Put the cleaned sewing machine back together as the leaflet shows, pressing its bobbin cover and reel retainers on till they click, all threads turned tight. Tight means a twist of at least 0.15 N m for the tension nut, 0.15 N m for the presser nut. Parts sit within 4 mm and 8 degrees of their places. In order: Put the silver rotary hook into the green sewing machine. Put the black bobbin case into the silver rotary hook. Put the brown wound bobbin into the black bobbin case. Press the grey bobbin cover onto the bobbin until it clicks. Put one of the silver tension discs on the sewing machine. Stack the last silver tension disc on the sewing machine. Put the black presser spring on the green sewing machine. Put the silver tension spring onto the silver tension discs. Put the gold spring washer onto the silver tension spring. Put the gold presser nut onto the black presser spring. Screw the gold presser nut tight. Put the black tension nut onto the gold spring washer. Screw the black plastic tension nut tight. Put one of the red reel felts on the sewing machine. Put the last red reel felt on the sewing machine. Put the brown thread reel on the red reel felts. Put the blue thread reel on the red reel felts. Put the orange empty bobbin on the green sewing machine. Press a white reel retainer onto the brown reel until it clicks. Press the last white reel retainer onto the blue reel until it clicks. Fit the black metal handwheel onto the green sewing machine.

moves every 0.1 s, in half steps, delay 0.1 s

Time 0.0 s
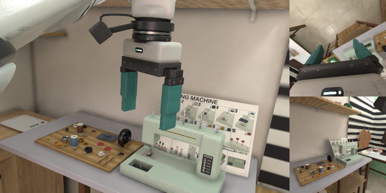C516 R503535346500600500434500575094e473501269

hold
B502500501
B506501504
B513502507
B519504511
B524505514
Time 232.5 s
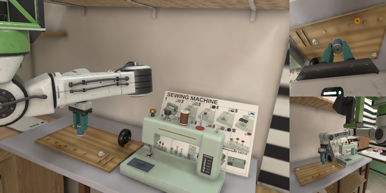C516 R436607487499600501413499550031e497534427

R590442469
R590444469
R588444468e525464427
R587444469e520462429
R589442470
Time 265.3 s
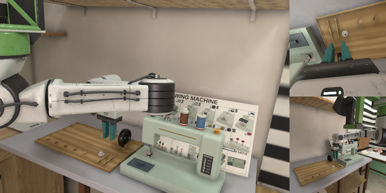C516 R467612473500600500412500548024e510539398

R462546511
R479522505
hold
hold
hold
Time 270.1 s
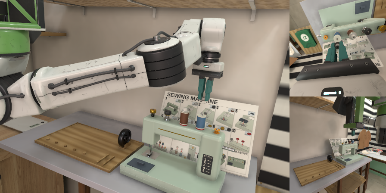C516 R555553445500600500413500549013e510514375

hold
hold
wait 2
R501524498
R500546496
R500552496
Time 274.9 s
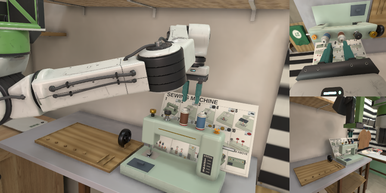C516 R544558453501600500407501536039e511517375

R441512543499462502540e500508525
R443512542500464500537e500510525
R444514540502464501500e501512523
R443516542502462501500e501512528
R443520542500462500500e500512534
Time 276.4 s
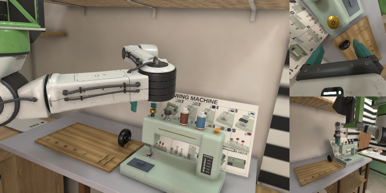C516 R502580484500600499421500438094e510530399

R460552528500462500500
R460554528500464500500
R455560533500466500500
R454566534500472500500e484532542
R458558532500482500500
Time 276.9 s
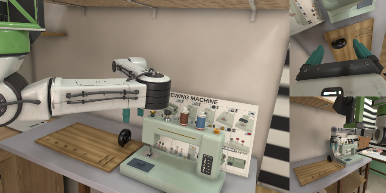C516 R492595492500600499446499416094e508539407

R467542523
R482522513
hold
hold
hold
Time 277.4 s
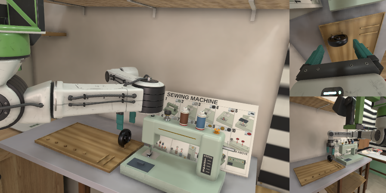C516 R485605497500600499453499412094e505544414

hold
R500522500
R500548500503502499500
R500566500
R501568498
R500554500e495526504
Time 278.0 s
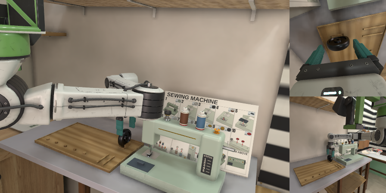C516 R485613497500600500452500412094e505550413

R500536500500500500500
R500516500
hold
hold
R500498500500500500483
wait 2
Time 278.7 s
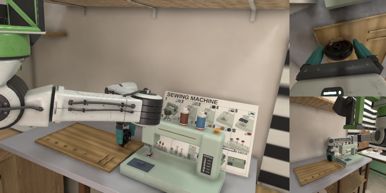C516 R485622497500600500452500412094e504554413

hold
hold
hold
hold
hold
R498468499
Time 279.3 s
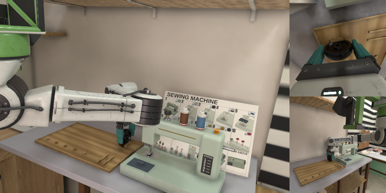C516 R485622497500600500452500412087e504554413

R501434498
R507406495e509448491
R515394490e510436490
R526388482e512436482
R534392475
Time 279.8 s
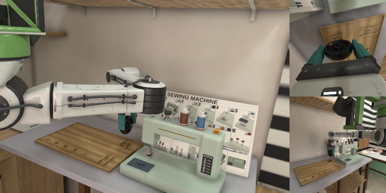C516 R487602495500600500452501412087e506544412

R539394473
R539398473e507444470
R539394473e504438472
R539394473500502500500e501440473
R540396472e498440474
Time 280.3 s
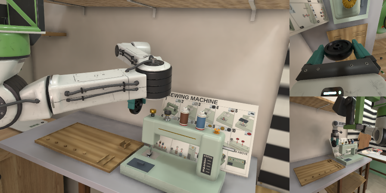C516 R497574488500600500452500412087e508529404

R547400468e493422471
R558416461e493430462
R571432452e499456456
R582450444e504480454
R587458440e506488455
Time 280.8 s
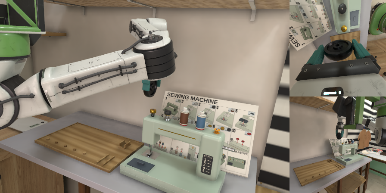C516 R512552478500600500452500412087e507514395

R590468437e505492457
R590472437e504494463
R590478437e504498468
R592484438e504500472
R593490437e503502477
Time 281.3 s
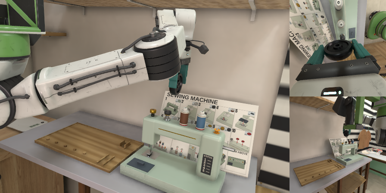C516 R536545462500600500452500412087e508512385

R594494435e502504483
R591498436500502500500e503508490
R591504436e502506496
R590514437e502510501
R589526439e502516508
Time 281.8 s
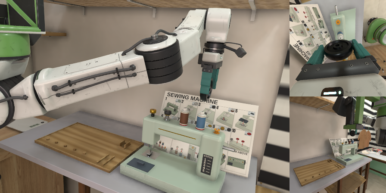C516 R561545444499600500451500413087e509513381

R584546445e506526514
R577562450e506532514
R568574455e508538515
R560580460e506542519
R548592469e506550514
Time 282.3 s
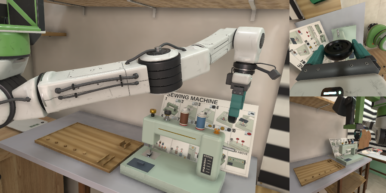C516 R581560430499600501451500413087e511520384

R536602479e505554507
R526606485e504558500
R519604490e504556497
R512588495e501546498
R506564497
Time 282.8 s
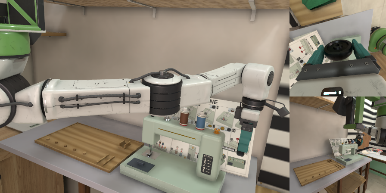C516 R589587425499600500451500413087e513534387

R503534499
hold
hold
hold
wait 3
R487496507
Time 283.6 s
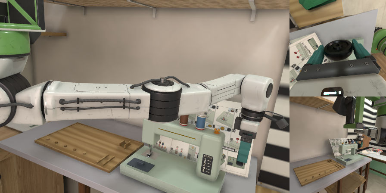C516 R590594425500600500451500413087e513539387

R475496512
R470496513
R472496514
R468498517499498502500
R469498515e501498473
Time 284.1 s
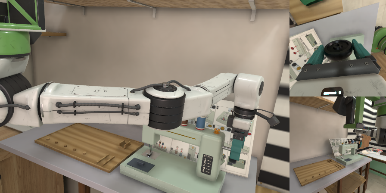C516 R584594428500600500451500413087e513540380

R472498514e499496477
R475498512e500498484
R485498508
hold
hold
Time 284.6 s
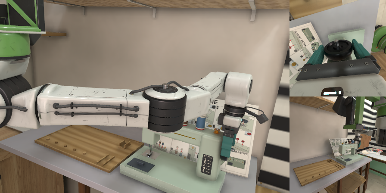C516 R579594431500600500451500413087e514540375

R498500499500500500510
hold
hold
hold
hold
hold
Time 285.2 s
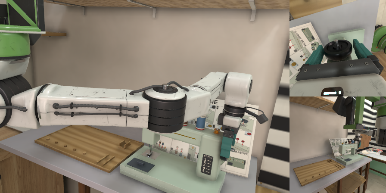C516 R578594431500600500451500413094e514540375

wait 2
R500474500
R500444500
R503418499
R507408495
R524412485e494446533
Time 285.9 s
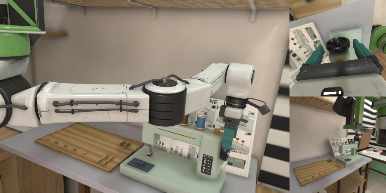C516 R579584431500600500451500413094e513535376

R542424477e488448557
R545442474
R534460480
R517480489
R507494495
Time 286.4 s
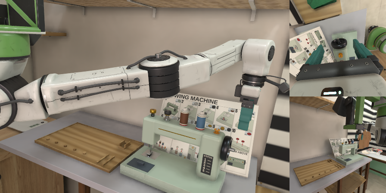C516 R587566426500600500451500413094e511524391

hold
hold
hold
hold
hold
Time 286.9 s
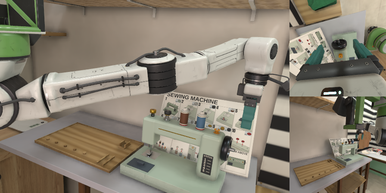C516 R588565426500600500451500413094e510523394

hold
hold
hold
hold
hold
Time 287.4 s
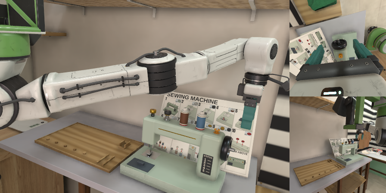C516 R588565426500600500451500413094e510523394

done
